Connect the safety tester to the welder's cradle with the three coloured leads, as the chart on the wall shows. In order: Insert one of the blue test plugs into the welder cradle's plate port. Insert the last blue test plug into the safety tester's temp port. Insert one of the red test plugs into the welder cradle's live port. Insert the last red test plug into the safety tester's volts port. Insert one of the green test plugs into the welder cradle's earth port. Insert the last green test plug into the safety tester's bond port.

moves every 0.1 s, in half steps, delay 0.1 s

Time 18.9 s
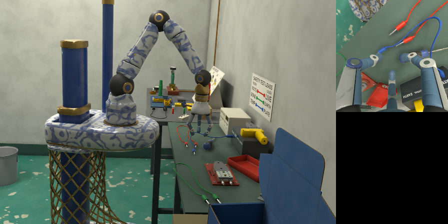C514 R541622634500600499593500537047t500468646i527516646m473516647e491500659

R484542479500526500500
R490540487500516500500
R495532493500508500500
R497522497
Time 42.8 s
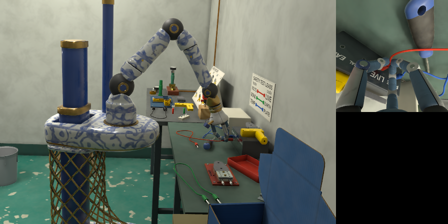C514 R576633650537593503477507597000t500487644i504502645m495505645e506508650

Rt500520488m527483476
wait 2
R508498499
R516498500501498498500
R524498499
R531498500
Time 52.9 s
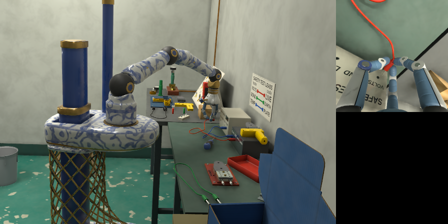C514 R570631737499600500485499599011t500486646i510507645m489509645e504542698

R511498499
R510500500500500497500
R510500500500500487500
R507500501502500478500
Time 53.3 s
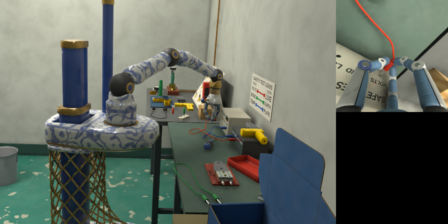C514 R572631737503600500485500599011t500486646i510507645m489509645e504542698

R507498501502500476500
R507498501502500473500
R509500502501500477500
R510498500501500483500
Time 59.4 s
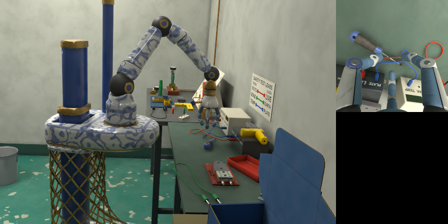C514 R556620662501600501523499597048t500468647i527516646m472516647e494505668

R494500381498522499500e514492457
R493500380498522499500e516494459
R493500380499520502500e520500457
R494500381499520502500e523504457
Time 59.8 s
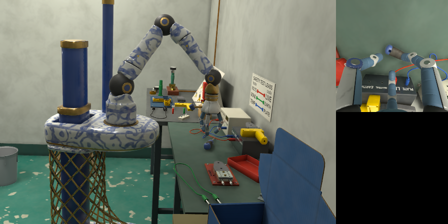C514 R555621635501600501539499592048t500468647i527516646m472516647e498504658

R494500381500522500500e524506455
R494498381498522499500e527508455
R494498381497522500500e528512453
R494500381498522499500e529516449
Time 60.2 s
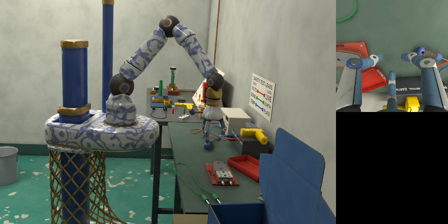C514 R553620608501600500554499584048t500468647i527516646m472516647e504506647

R493502380500522500500e529520446
R494500378500522500500e531524443
R494500381498522499500e530528442
R494500381497520500500
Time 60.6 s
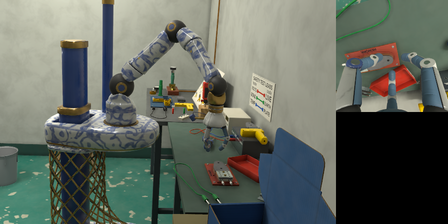C514 R551621581501600500567499574048t500468647i527516646m472516647e511511634

R494498381498520499500
R493500380498522499500
R493500380498522499500e520546428
R494500378498522499500e517552426
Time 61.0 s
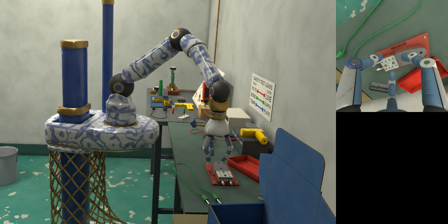C514 R550620558501600500577499564048t500468647i527516646m472516647e514517622

R494502381498522499500e512556419
R493510386498520499500
R495520395498518499500
R495532415498516499500
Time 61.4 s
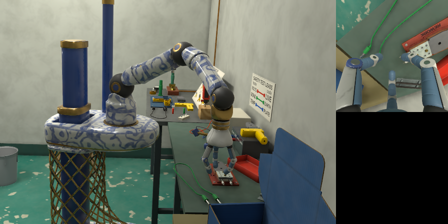C514 R548623529500600500587500549048t500468647i527516646m472516647e516534599

R495542437498512499500
R499540463498508499500
R501532483
R502522494
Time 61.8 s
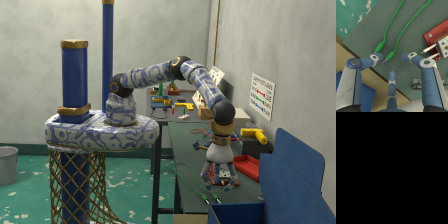C514 R547631519500600500590500543048t500468647i527516646m472516647e515544590

R501514498
hold
hold
hold
hold
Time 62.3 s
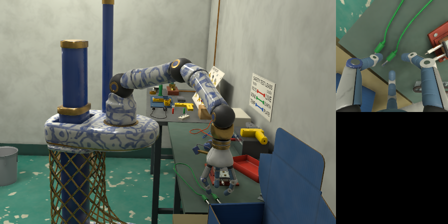C514 R548633519501600499590500543048t500468647i527516646m472516647e516545590

R499504504t500503500i498499500m502498500
R498510509t500505500i496498500m504497500
R497518513t500505500m504497500
R499524514502500501500t500505500i496497500m505498500
R500522510t500505500i496497500m505498500
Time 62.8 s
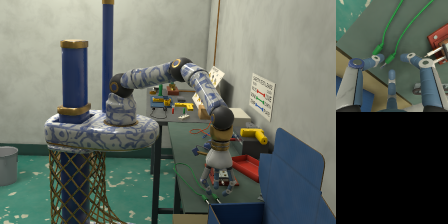C514 R547635521501600499590500543040t500472647i525515646m475514647e516545591

R499518504t500505500i496497500m505498500
R499512502t500505500i496498500m504497500
R498508499t500505500i496498500m504497500
R498504499t500505500i496498500m504497500
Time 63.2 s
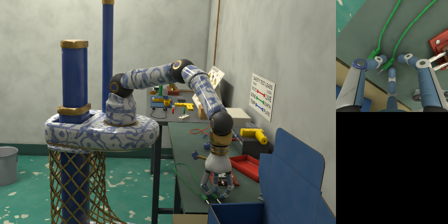C514 R547639522500600500590500543029t500479647i520511646m481512647e517546591

Rt500505500i496498500m504497500
Rt500505500i496498500m505497500
Rt500505500i496498500m505497500
Rt500500499i496497500m501500500
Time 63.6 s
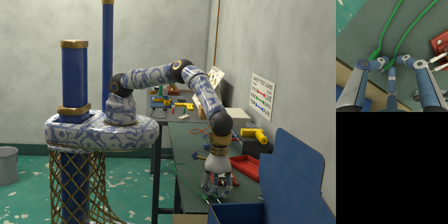C514 R547639522500600500590500543019t500484647i516509647m485509647e517546591

Rt500503498i496497498m505497497
Rt500507496i493495495m509495495
R499504502t500510496i490494494m512494494
hold
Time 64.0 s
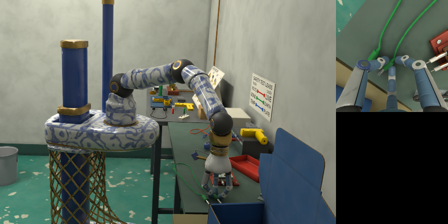C514 R547640522500600500590500543015t500484646i513508646m487508646e517546591

hold
R500490500t500510495i490494494m511492493e503500505
R499474502500498500500t500512494i489493493m512490492
R499448502500496500500m512490492
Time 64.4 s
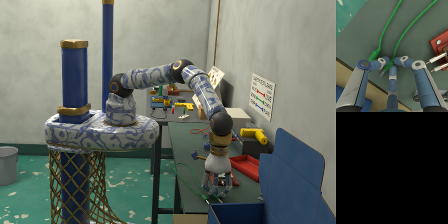C514 R547638522500600500590500544012t500485646i510507644m489509646e517545592

R500426503500494500500
R504404508500488500500
R505386519500482500500
R506382536502474501500e487438538
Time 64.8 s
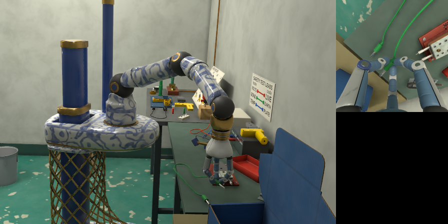C514 R547623523500600500587500548011t500485646i510507644m489509645e515537595

R511392556502468501500e489438551
R519418583502466501500
R523442607502466501500
R526466620502466501500
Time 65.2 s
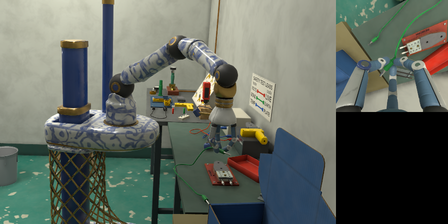C514 R550600535500600500575500567011t500485646i510507644m489509645e512522606

R526486625502466501500e485452584
R526496625500466503500e485462581
R527500628500464503500e479466573
R525500627502464501500e475470565
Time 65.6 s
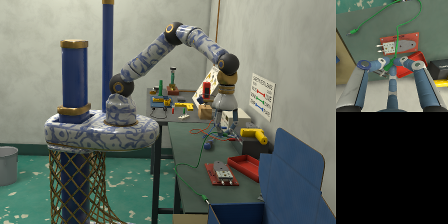C514 R555596562500600499555501584011t500485646i510507644m489509645e508511625

R525500624502466501500e476474558
R525502624502466501500e477478553
R525508624502466501500e479484548
R523524620502466501500e488494542
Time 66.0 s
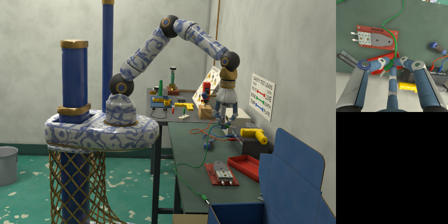C514 R562596594499600499527501596011t500485646i510507644m489509645e501504641

R522544612502466501500e502504538
R523570594503466500500e519518531
R523592576503468500500
R523594550501472498500
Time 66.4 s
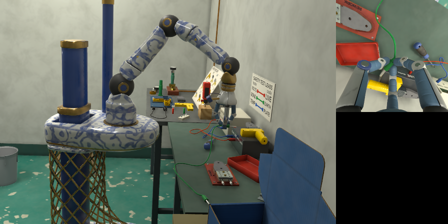C514 R567609617499600500501500600011t500485646i510507644m489509645e505508649

R524588530501476498500
R523572516500482500500
R521556507500488500500
R514538501
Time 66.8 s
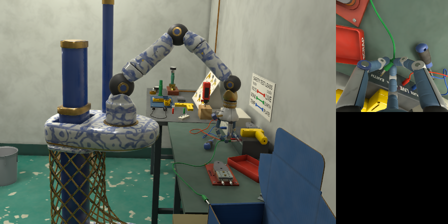C514 R573627624498600499484500599011t500485646i510507644m489509645e514516649

R508520499
R503508500
hold
R500500500501500498500
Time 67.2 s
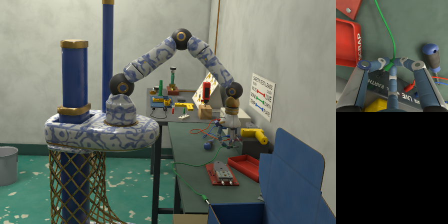C514 R574631624498600500483500598011t500485646i510507644m489509645e516518648

hold
hold
hold
R503498497500504500500
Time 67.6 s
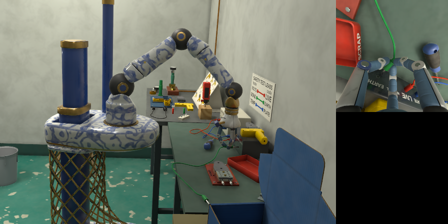C514 R575631624499600500482500598011t500485646i510507644m489509645e516518648

R505498497499506502500
R508500499499504502500
R510500500
R510498500500500490500e496496505
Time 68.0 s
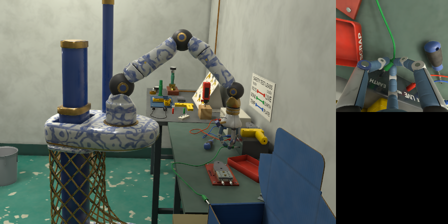C514 R576631624498600500485500599011t500485646i510507644m489509645e517519648

R508498499502500478500
R507498501502502473500
R507500501501502470500
R509498502500500474500
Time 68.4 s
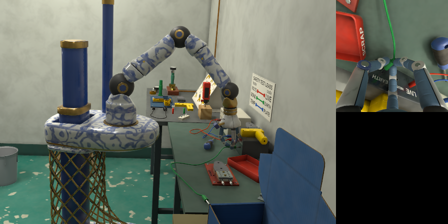C514 R578631624514599501486501599010t500485646i509507643m490509645e514516648

R510496500501500483500
R510498500502500488500
hold
R503498500500500497500
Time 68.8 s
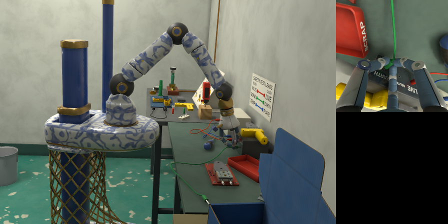C514 R580631624526597502486502599009t500485646i509506643m491508645e511512643

hold
hold
R499498502500498497500t500511495i492494496
R494498501499494494500t500506497i497497499m504494497
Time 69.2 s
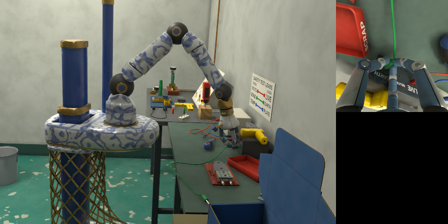C514 R580631624527596501486502599009t500485646i509506643m491508645e511512643

R489500501498492490500t500499499i505501502m496499500
R486502501497490487500t500496500i509503504m492502502
R485506503499490489500t500496500i510504504m492503502
R487506503499490489500t500499500i505502502m500500501
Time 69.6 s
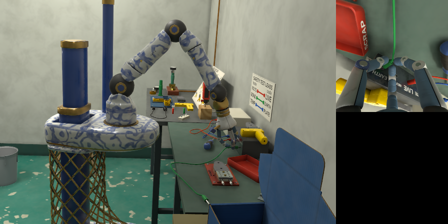C514 R578632624535594502479505598020t500481646i515509646m485509646e508509637

R493504502m503498500
R496502499500498497500t500501500m504497500
Rt500499500m504497500e498500483
R501500496m504498500
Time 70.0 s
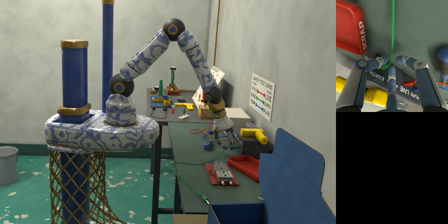C514 R577632625538592503477507597019t500481646i516510647m488507647e507508631

Rm505498500
Rt500505498i494496497m506496496
Rt500516493i481489489m518489487
Rt500523487i472484480m527483477
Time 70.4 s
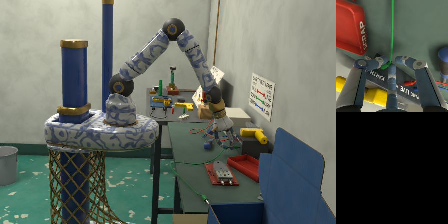C514 R577632624538592503477507597013t500482646i513508645m491506646e507508631

Rt500522487i476486481m528482475
R506498499t500522487i481488484m527482476
R513498500500500503500t500519490i484490488m524484480
R523498501t500521488i482489485m526483477
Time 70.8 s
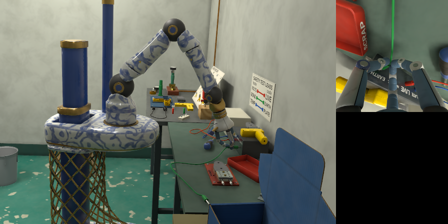C514 R578632624538593503477506597002t500487644i504503641m494506645e507508631

R530500501i481488485
R533500501
R528500500
R523500501
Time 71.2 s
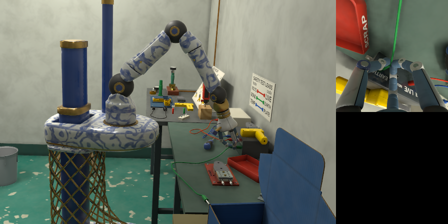C514 R581632624536593503477506597003t500488644i504505641m495507645e509510634

hold
R522500502
hold
Rm526481477
R513500500t500513493i487490491m518486485
R506498499t500502499i501498500m502495496
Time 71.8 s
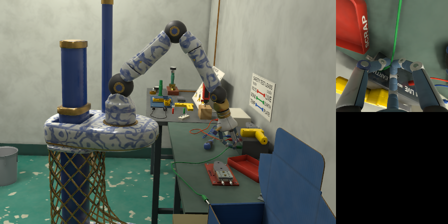C514 R581632624536593502478506597003t500488644i504505641m495508645e509510635

R501498498t500493503i511504505m490502502
R496498499t500492503i514505505m489503502
R491494498t500492503i514505505m489502502
R486488499i506503502
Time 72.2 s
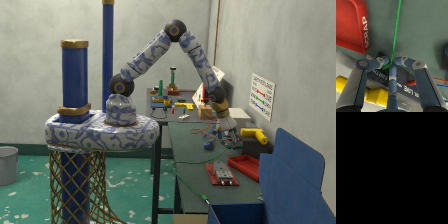C514 R580632624537593502477506597019t500481646i515508646m486510646e508509633

R473476498t500493500i506504500m493503500
R461466497t500490500i509506500m490506500
R452462489502502501500t500491499
R449462477503508505500
